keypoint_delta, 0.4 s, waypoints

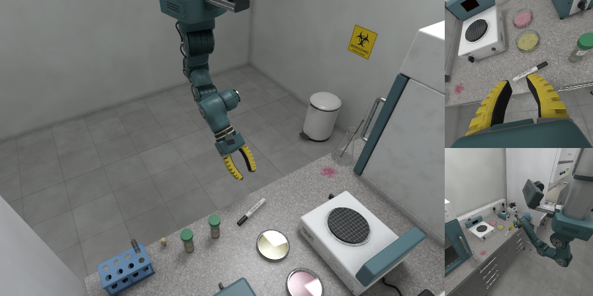R 64 700 596, 46 72 -52, -82 13 -55, 33. Base. Camera 1739, -1 70 71, 100 2 0

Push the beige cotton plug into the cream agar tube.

R404501398420551511414537544 B500500500
